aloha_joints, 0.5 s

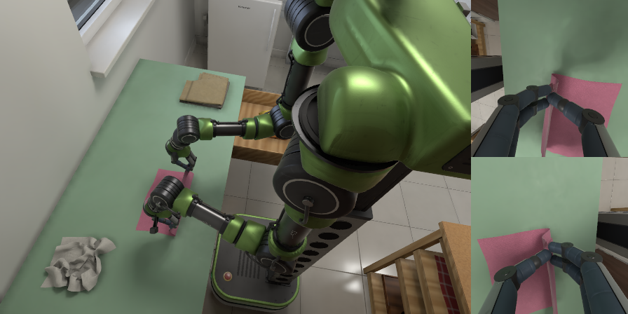R joints -18 -9 105 -9 -70 -160, 403 -121 232, -24 1 -97, -97 2 24, 0, tips 0 -6 142, 12 7 144, -12 7 145. L joints -18 -9 105 -9 -71 -160, 404 121 235, -24 0 -97, 97 1 -24, 0, tips 0 6 142, 12 -6 145, -12 -6 145. Torso joints 744. Base. Camera 214 471 1190, 0 -58 -82, -99 -14 9
[-0.315, -0.162, 1.835, -0.151, -1.235, -2.799, 0.00, 0.000, 0.006, 0.142, 0.012, -0.006, 0.145, -0.012, -0.006, 0.145, -0.314, -0.164, 1.829, -0.151, -1.227, -2.788, 0.00, 0.000, -0.006, 0.142, 0.012, 0.007, 0.144, -0.012, 0.007, 0.145, 0.744, 0.000, 0.000, 0.000]

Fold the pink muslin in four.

[-0.309, -0.148, 1.813, -0.143, -1.239, -2.805, 0.00, 0.000, 0.000, 0.139, 0.012, -0.001, 0.143, -0.012, -0.001, 0.142, -0.309, -0.152, 1.810, -0.144, -1.230, -2.795, 0.00, 0.000, 0.000, 0.140, 0.012, 0.002, 0.143, -0.012, 0.001, 0.143, 0.744, 0.000, 0.000, 0.000]
